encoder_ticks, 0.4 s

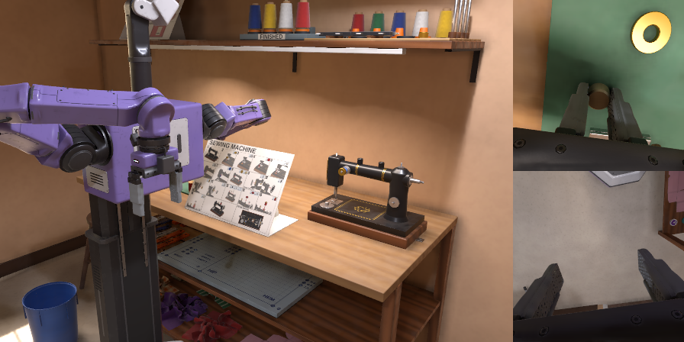R joints 151 58 49 129 -28 -102 90, 368 -211 1097, 0 0 -100, 0 100 0, 94. L joints 144 88 -118 86 108 -76 -61, -246 603 826, 1 0 -100, -100 -1 -1, 27. Torso joints 768. Base. Camera 1105 -771 1445, -60 74 -29, 78 63 1
3767,2713,2606,3519,1733,891,3067,94,3685,3050,708,3022,3275,1182,1351,27,768,0,0,2048

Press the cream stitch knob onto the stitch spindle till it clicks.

3767,2713,2606,3518,1733,892,3067,94,3662,2991,699,3059,3242,1115,1365,0,768,0,0,2048
